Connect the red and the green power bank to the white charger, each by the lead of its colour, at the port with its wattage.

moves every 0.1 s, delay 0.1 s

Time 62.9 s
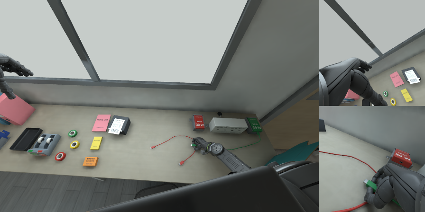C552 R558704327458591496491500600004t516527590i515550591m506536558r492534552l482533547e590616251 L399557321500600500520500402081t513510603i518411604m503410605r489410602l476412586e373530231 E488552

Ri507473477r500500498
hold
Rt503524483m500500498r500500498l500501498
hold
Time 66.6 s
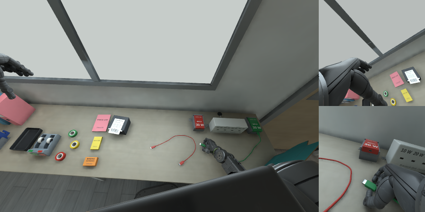C552 R575704327461591516536500593014t514521590i514558592m505537562r492534554l482533549e584619241 L399557321500600500520500402081t513510603i518411604m503410605r489410602l476412586e373530231 E488552

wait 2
Rt501505500i501495500r500499501
hold
R500499499i501495500
Rt500502500i500495500
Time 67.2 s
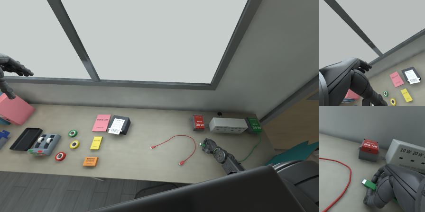C552 R576704327461591516537499593009t515524590i515555592m505537562r492534555l482532550e584619241 L399557321500600500520500402081t513510603i518411604m503410605r489410602l476412586e373530231 E488552

Ri500495500
Rt500498500i500499499
Rt501508496i502491494m500500499r500500499l500500499
Rt502519489i504482487m500500497r500500497l501500498
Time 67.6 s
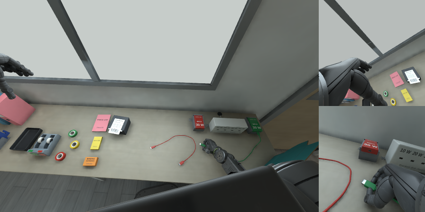C552 R575704327461591516537499593007t515525591i515551592m506537562r492534556l482532550e584619240 L399557321500600500520500402081t513510603i518411604m503410605r489410602l476412586e373530231 E488552

Rt504527482i506477481
Rm500500497l501501498
Rt504527481i506475480m500500497r500500498l501500498
Rr500500498
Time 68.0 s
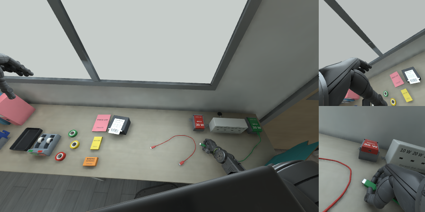C552 R575704327461591516537499593005t515526590i515551591m506537559r492533553l483533548e584619240 L399557321500600500520500402081t513510603i518411604m503410605r489410602l476412586e373530231 E488552

Rm500500497r500500498l500500498
Rr500500498l500500498
hold
Ri506474478m500500498r500500498l500501498
R503495500500501500500
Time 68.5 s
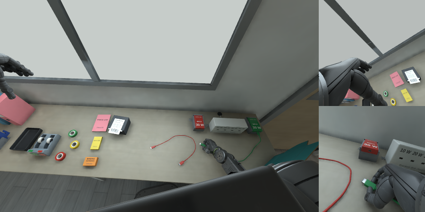C552 R575704327461591516537499593004t515527590i515551592m506537556r492533550l482533545e584619240 L399557321500600500520500402081t513510603i518411604m503410605r489410602l476412586e373530231 E488552

R508487500500503500500
R516480501500509500500t503526480m500501498r500501499l500501499
R525478501500518500500
R532480501500525500500
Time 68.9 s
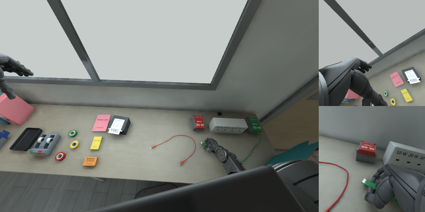C552 R578700327461591517540500591004t515528590i515551592m506537554r492534549l482534544e581619237 L399557321500600500520500402081t513510603i518411604m503410605r489410602l476412586e373530231 E488552

R535485501500529499500
R536488501500531499500r500501499
R535491501500531499500
R534493502500531500500e456509524
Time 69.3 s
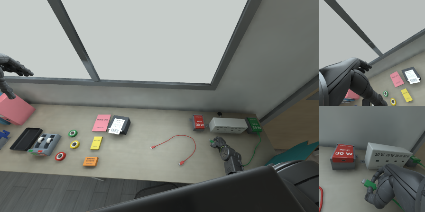C552 R590694329469591529568499573004t515528590i515551592m506538552r492534548l482535543e564624235 L399557321500600500520500402081t513510603i518411604m503410605r489410602l476412586e373530231 E488552

R533495503499531500500e466507528
R533496505500531499500r499501499e473505532
R532497506500531499500e478503536
R530498508500529499500e483501538
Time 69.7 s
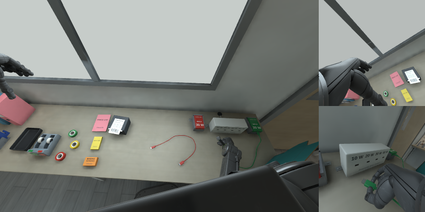C552 R603692330482591538590500543004t515528590i515552592m506538552r492535547l482535543e552627244 L399557321500600500520500402081t513510603i518411604m503410605r489410602l476412586e373530231 E488552

R526499509500526499500e489500538
R520502510500521499500e494499533
R514504510500514500500e500499526
R509504509500508500500e503499518
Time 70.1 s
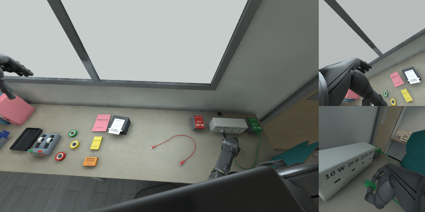C552 R613692333496591542599499511004t515528590i515552592m506538552r491536547l482535543e548627256 L399557321500600500520500402081t513510603i518411604m503410605r489410602l476412586e373530231 E488552

Re503499510
hold
hold
R500500500
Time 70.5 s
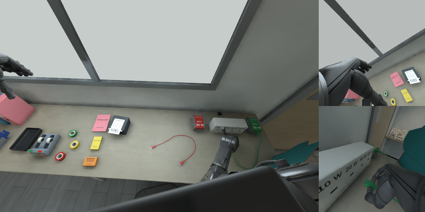C552 R615693335499591542600499504004t515528590i515552592m506538552r491536547l482535543e548627260 L399557321500600500520500402081t513510603i518411604m503410605r489410602l476412586e373530231 E488552

hold
hold
hold
R501500505
R501500511500501499500e505499509
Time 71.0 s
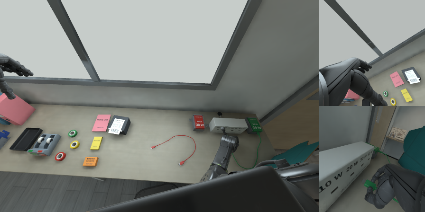C552 R615693335499591542600499504004t515528590i515552592m506538552r491536547l482535543e549627261 L399557321500600500520500402081t513510603i518411604m503410605r489410602l476412586e373530231 E488552

R501500516500502499500e508498513
R501500517500503499500e507497516
R502500515e504497515
R501500511
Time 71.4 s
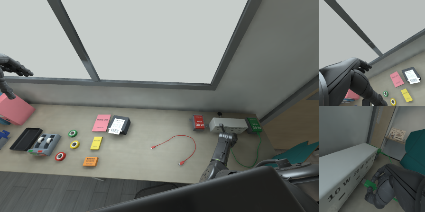C552 R615693341501591542600498502004t515528590i515552592m506538552r491536547l482535543e551626264 L399557321500600500520500402081t513510603i518411604m503410605r489410602l476412586e373530231 E488552

R501500507
R501499505
R501499505
R501499504
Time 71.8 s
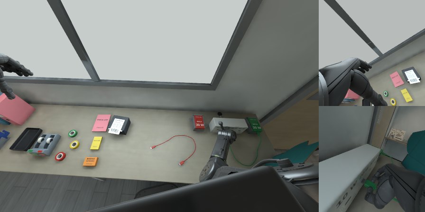C552 R616693344501591542600498501004t515528590i515552592m506538552r491536547l482535543e551625268 L399557321500600500520500402081t513510603i518411604m503410605r489410602l476412586e373530231 E488552

R501500503
hold
hold
hold
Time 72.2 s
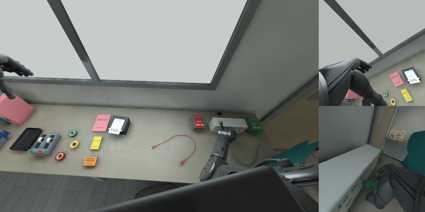C552 R616693345501591542600498501004t513528590i515552592m506538552r491536547l482535543e552625270 L399557321500600500520500402081t513510603i518411604m503410605r489410602l476412586e373530231 E488552

R499499504500505500500
R499500505500510500500
R498500507500511500500
R499500507500509500500
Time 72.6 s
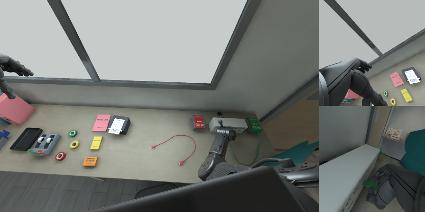C552 R616693346504591542600498494004t512529590i515552592m506538552r491536547l482535543e550625272 L398557321500600500520500402081t513510603i518411604m503410605r489410602l476412586e373530231 E488552

hold
hold
R500500503500501500500t509524482i507472477
hold
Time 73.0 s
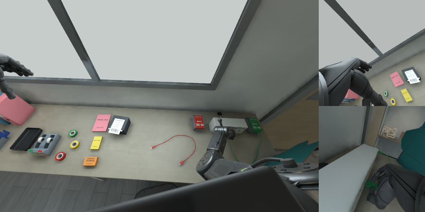C552 R616693347507591541599498488004t511529589i515553592m506538552r491536547l482535543e550623276 L399557321500600500520500402081t513510603i518411604m503410605r489410602l476412586e373530231 E488552

hold
hold
R501500502500495500500t507519487i505477484
R501500501500491500500t503507497i502491496
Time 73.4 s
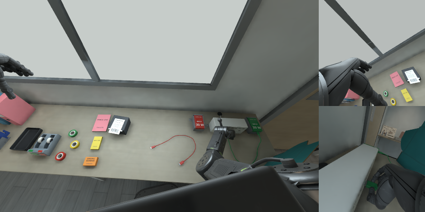C552 R616693347507591541599498487004t511529589i515553592m506538552r491536547l482535543e549623276 L399557321500600500520500402081t513510603i518411604m503410605r489410602l476412586e373530231 E488552

R501500501500492500500t500499500i500501500
hold
R500500501t499498500i499503500
R500500498t500497500i500503500
